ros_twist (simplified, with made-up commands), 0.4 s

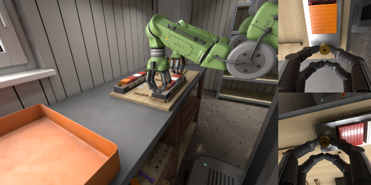R 403 -149 928, 0 0 -100, 19 98 0, 18, tips 18 -17 146, 18 17 146, -18 6 142, -18 -7 143. L 389 163 927, 0 0 -100, -100 8 0, 18, tips 18 17 146, 18 -17 146, -18 -6 142, -18 6 142. Base. Camera 156 652 1152, 52 -75 -40, -83 -55 -6

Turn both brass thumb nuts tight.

right_twist: {linear: {x: -0.019, y: -0.027, z: -0.001}, angular: {x: 0.00, y: 0.00, z: -1.80}}
right_gripper: {position: 0.003}
right_thumb: {thumb_x: 0.000, thumb_y: 0.003, thumb_z: 0.002}
right_index: {index_x: 0.000, index_y: 0.000, index_z: 0.000}
right_middle: {middle_x: 0.000, middle_y: -0.002, middle_z: 0.002}
right_ring: {ring_x: 0.000, ring_y: 0.000, ring_z: 0.004}
left_twist: {linear: {x: 0.029, y: -0.013, z: -0.001}, angular: {x: 0.00, y: -0.01, z: -1.79}}
left_gripper: {position: 0.003}
left_thumb: {thumb_x: 0.000, thumb_y: 0.000, thumb_z: 0.000}
left_index: {index_x: 0.000, index_y: 0.004, index_z: -0.001}
left_middle: {middle_x: 0.000, middle_y: -0.002, middle_z: 0.003}
left_ring: {ring_x: 0.000, ring_y: 0.001, ring_z: 0.003}
cmd_vel: {linear: {x: 0.000, y: 0.000}, angular: {z: 0.000}}
